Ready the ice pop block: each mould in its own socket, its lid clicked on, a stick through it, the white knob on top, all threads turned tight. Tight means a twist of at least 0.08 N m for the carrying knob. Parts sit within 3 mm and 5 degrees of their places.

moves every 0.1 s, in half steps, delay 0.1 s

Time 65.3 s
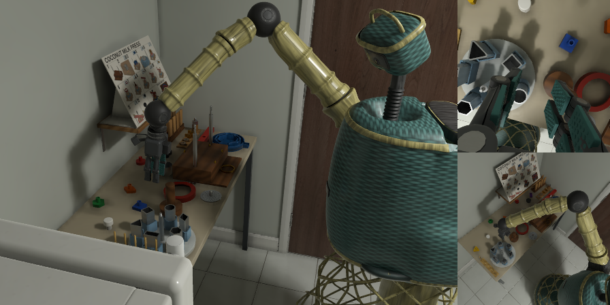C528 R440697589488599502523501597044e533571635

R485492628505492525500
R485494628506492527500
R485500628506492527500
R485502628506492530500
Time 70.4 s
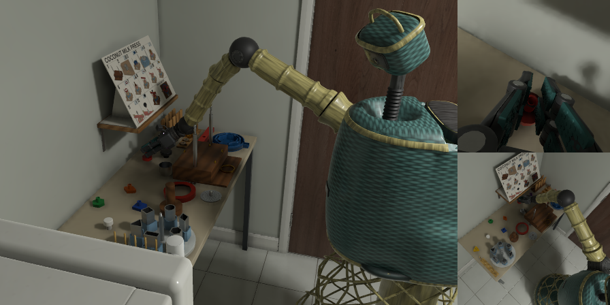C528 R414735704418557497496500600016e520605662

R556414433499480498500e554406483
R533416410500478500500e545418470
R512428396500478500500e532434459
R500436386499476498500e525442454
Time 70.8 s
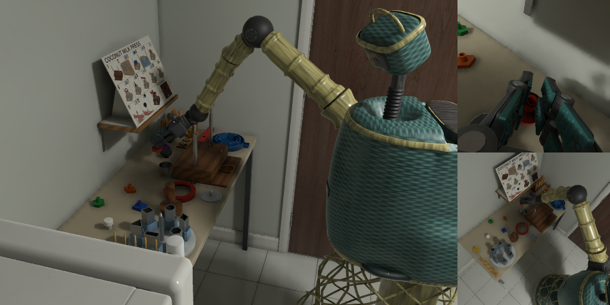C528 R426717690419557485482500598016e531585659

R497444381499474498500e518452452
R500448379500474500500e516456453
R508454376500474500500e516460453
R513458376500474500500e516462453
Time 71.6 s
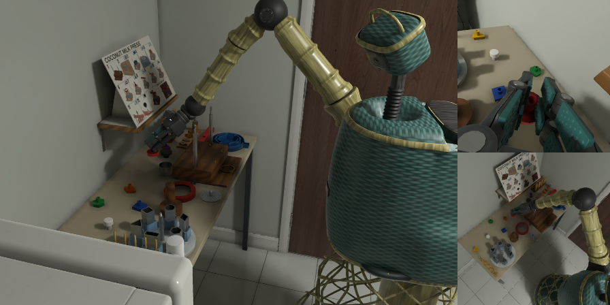C528 R431696638430557458448500586015e539566637

R540486377500478500500
R544494379499480498500
R546502379499482498500
R549514380500484500500
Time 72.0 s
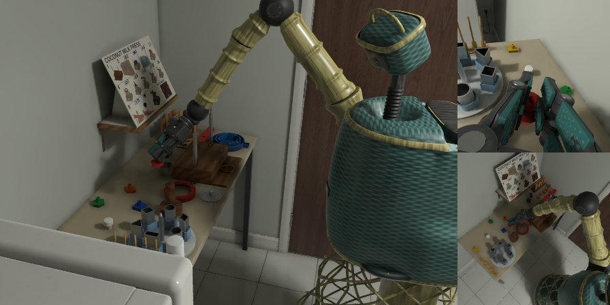C528 R439693612437558448436500577015e542560626

R548528388500490500500e494498451
R545546395e481510447
R536568418
R527582443
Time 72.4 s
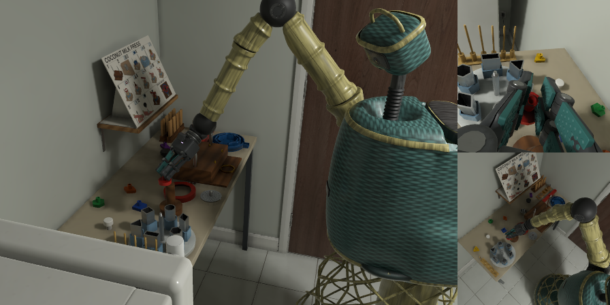C528 R450699587441558443431500572015e541560614

R513568469
R505546489e467532472
R503520498e483518478
R502504499e495506489
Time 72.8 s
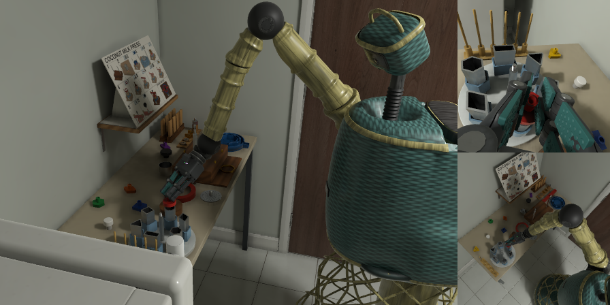C528 R453714579441557443430501572015e531568605

Re499502496
hold
R500500500
hold
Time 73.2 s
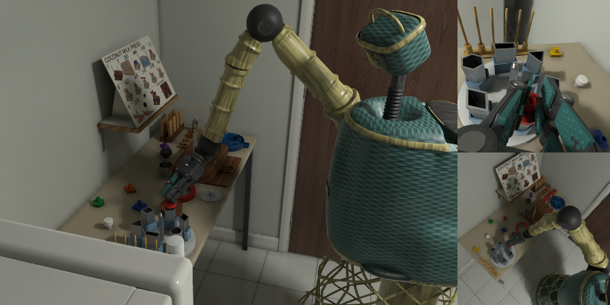C528 R453714579441558443430500572015e531569603

R500500500
R501500502
hold
hold
hold
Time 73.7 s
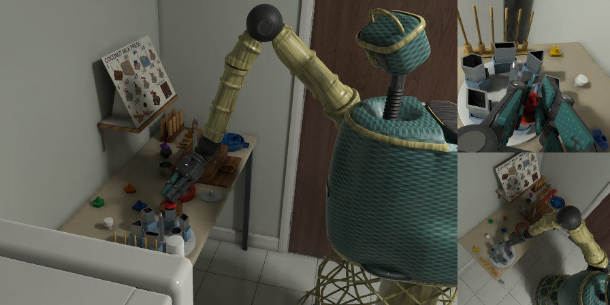C528 R454715579441558443430500572015e530569603

R501506502498500501500
R502514503
R502520503499500503500
R500520500
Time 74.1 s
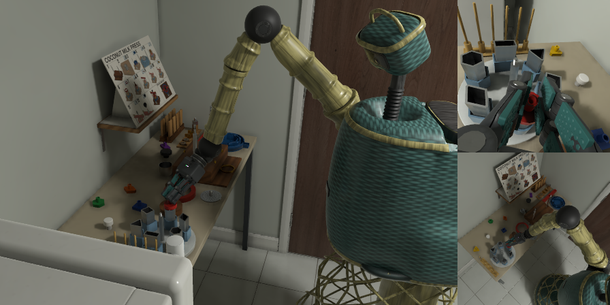C528 R454717579441557442430500572015e529570604

R499518498
R499520498
R496514498
R499516498
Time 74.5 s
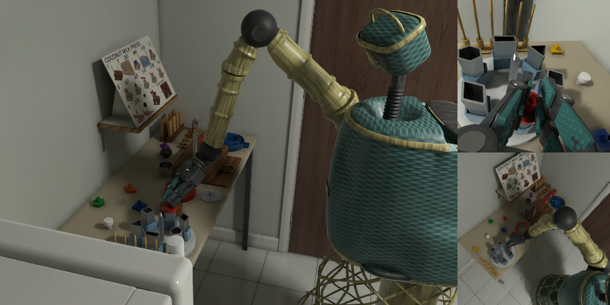C528 R454720579440556442430500572015e526573603

R499516498
R499516498
hold
hold
R500506500
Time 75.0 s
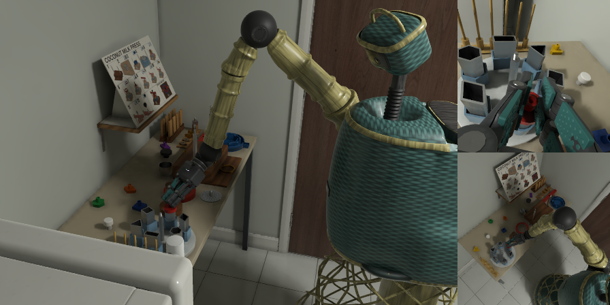C528 R454720579440555442430500572015e526574603

R502498503501500497515
hold
R503498501
hold
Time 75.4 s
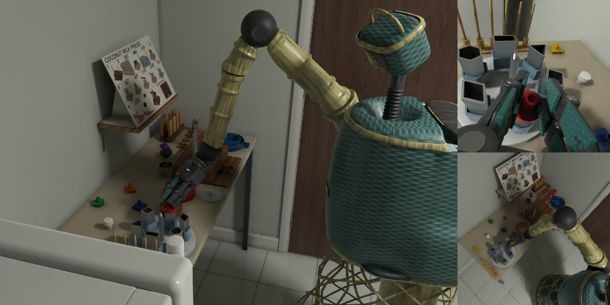C528 R454720580441556442430500572030e526573603

R500496500
R506484506
R511470512502502499500
R515456526503514498500e542456498
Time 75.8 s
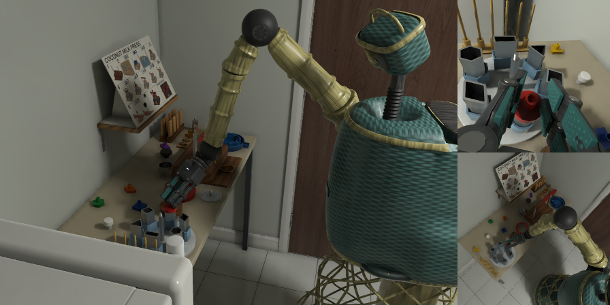C528 R454718580441556442430500572030e528572603

R516450542507528493514
R508458572509546484500
R498472598511562481500
R492488607510574476500e540474434
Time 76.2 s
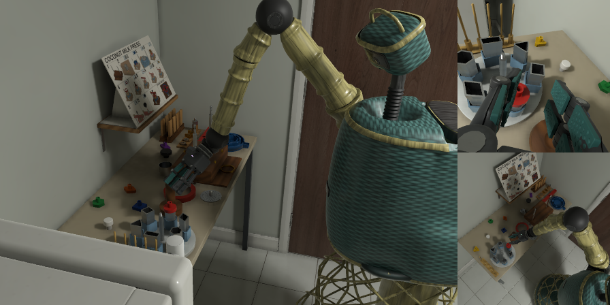C528 R457709590434562458447501585044e539561599

R488500607508580473500
R486508604503584469500
R487510598499584469500
R488512593494586470500
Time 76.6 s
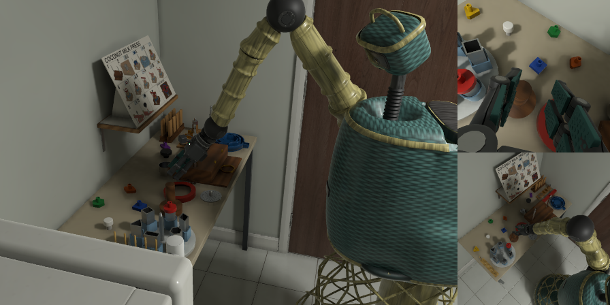C528 R455708614437577500502501600044e544558589

R488512590492586470500
R488514585485588471500
R490516582480588475500e457532544
R490514582477588480500
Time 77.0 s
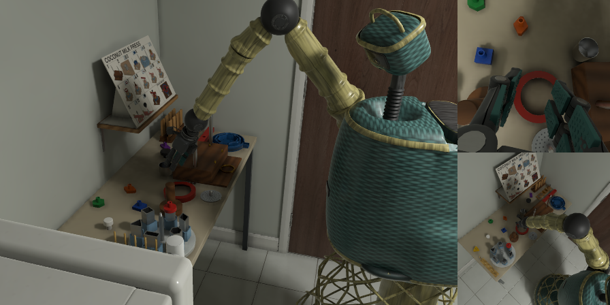C528 R452711633465590526562501578044e539561593

R489514577474586484500
R489514577472586487500
R489516577468586492500
R488514576468586500500e477534595
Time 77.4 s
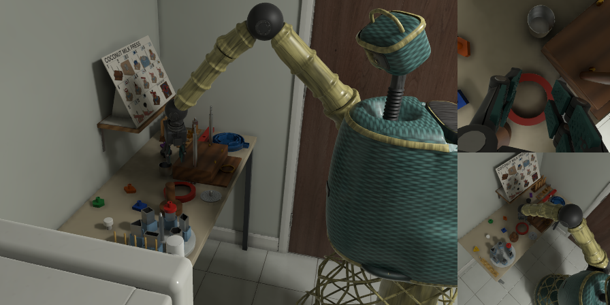C528 R450714651495598520597501523044e530569609

R489512577469586504500e487530591
R489512573471584510500
R487514574473584513500
R488514578476584518500
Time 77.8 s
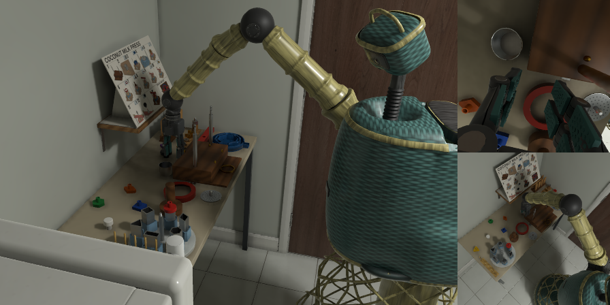C528 R447717668498600497590500457044e527576630

R486514579477584523500e522510582
R484512581482584527500
R484510581489584529500
R484510583492584532500
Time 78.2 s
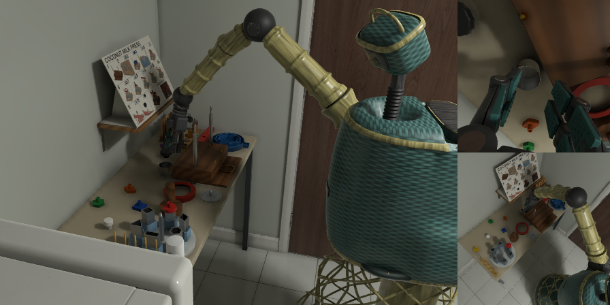C528 R444720686477596487546499411044e530579648

R483512589497584531500
R482512594501582531500
R480514596507582529500
R479514601512580528500
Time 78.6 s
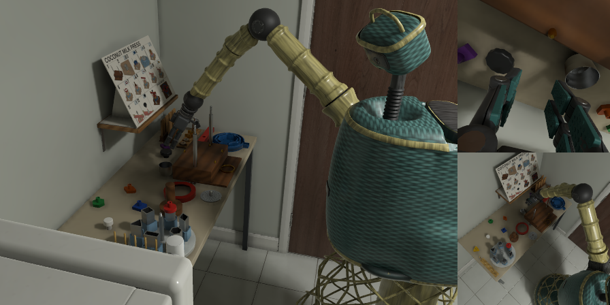C528 R440723706453588507484499401044e536581661

R476516601517576525500
R473526600518570519500e451560495
R468534589517558515500e434572477
R475532563513534508500e444562478
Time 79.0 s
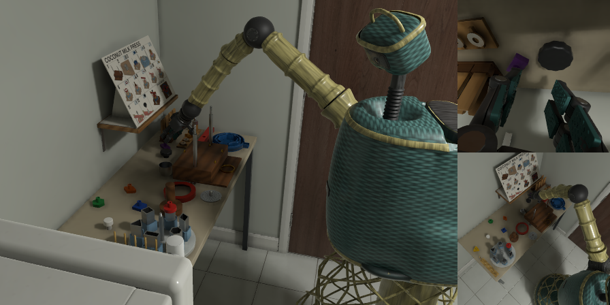C528 R435728728452577543432499427044e529591663

R481522532508512504500e468542492
R490508514e487522499
Re497508502
R498498497
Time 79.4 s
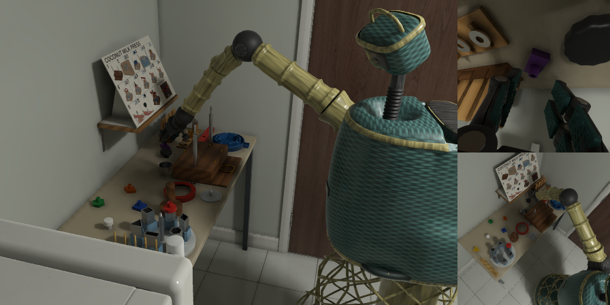C528 R432734739457572554421499439044e521601660

hold
hold
hold
R498502501503506501490
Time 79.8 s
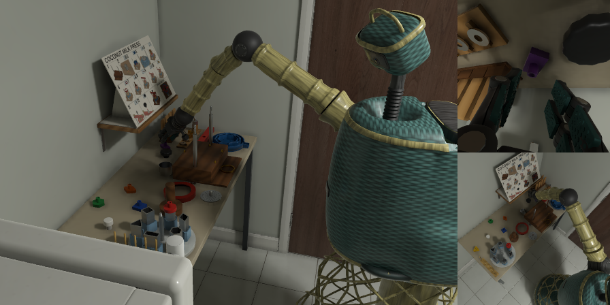C528 R431734738457572555421500438044e521601660

R496508505507512503500e489516498
R494516509512520507500e483528497
R496520515514528510500e469542482
R489526519512522507500e469548487
